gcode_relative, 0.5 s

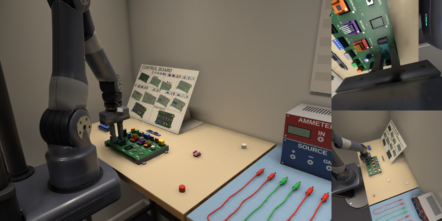R 299 133 894, 0 0 -100, -100 0 0, 21. Base. Camera -193 -690 1315, 65 69 -32, 72 -69 -4

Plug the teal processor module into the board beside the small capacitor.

G91 G1 X-0.5 Y-1.0 Z-6.4 A0.0 B0.0 C0.0 S0.0
